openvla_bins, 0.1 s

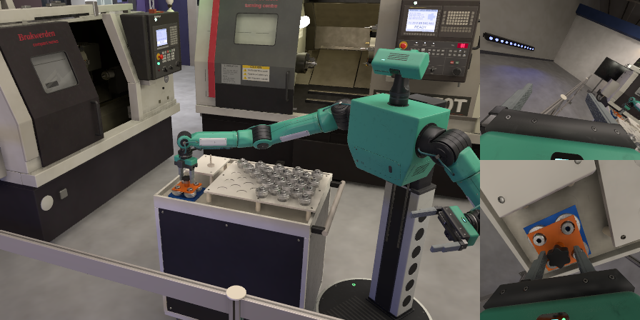R -264 96 2060, 0 92 39, 83 22 -51, 56. L 510 195 1147, -99 12 -10, -15 -65 75, 110. Base. Camera 973, 0 -92 -39

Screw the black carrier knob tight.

128 122 125 128 128 128 129 128 128 128 128 128 128 255 128 128 128
